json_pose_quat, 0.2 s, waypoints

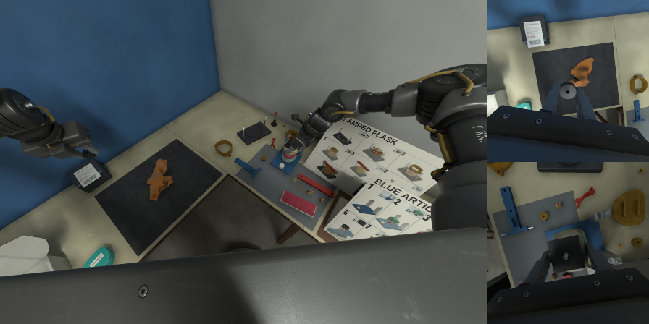R 596 -284 125, 20 22 -96, 71 -71 -2, 66. L 463 434 340, 31 14 -94, 41 -91 0, 29. Base. Camera 122 -7 728, 56 -5 -83, -9 -100 0
{"right": {"position": [0.596, -0.284, 0.125], "rotation": [0.064, -0.914, -0.377, -0.135], "gripper": 0.066}, "left": {"position": [0.463, 0.434, 0.340], "rotation": [0.038, -0.963, -0.204, -0.171], "gripper": 0.029}, "base": [0.000, 0.000, 0.000]}

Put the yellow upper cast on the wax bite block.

{"right": {"position": [0.604, -0.293, 0.101], "rotation": [0.069, -0.891, -0.424, -0.144], "gripper": 0.060}, "left": {"position": [0.463, 0.435, 0.340], "gripper": 0.023}, "base": [0.000, 0.000, 0.001]}
